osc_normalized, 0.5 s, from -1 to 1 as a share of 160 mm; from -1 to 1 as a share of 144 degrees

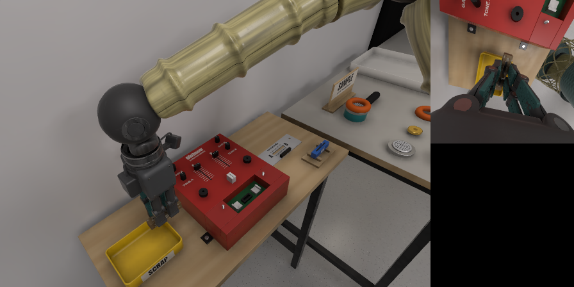R 542 105 126, 0 -1 -100, -98 -18 0, 15. Camera 208 162 564, 66 -37 -65, -54 -84 -6

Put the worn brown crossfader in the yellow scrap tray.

[0.042, 0.330, -0.209, 0.000, 0.000, 0.000, 0.86]
